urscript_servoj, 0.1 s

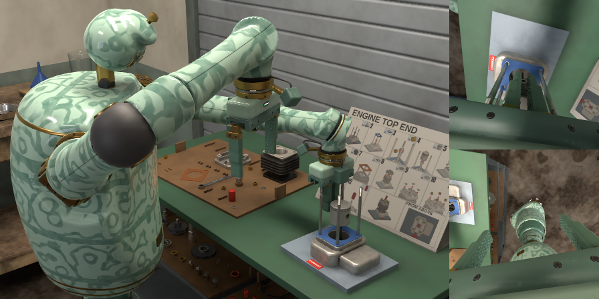R joints 140 47 -102 103 -103 130 -144, 400 -231 417, 0 0 -100, -44 -90 0, 110. L joints 80 20 -69 73 114 -123 -137, 562 124 140, 0 0 -100, 75 66 0, 11. Torso joints 354. Base. Camera 470 -1203 833, -12 92 -38, 99 12 -3
servoj([2.4498, 0.8206, -1.7777, 1.8059, -1.7988, 2.2707, -2.5062]) # right
rq_move(0) # right
servoj([1.3977, 0.3444, -1.2077, 1.2715, 1.9825, -2.1495, -2.3902]) # left
rq_move(230) # left
set_torso([0.354])
set_base([0.000, 0.000, 0.0000])

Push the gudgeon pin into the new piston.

servoj([2.4496, 0.8206, -1.7780, 1.8049, -1.7988, 2.2707, -2.5072]) # right
servoj([1.3986, 0.3357, -1.2076, 1.2605, 1.9774, -2.1473, -2.3932]) # left
rq_move(255) # left
set_base([0.000, 0.000, -0.0005])
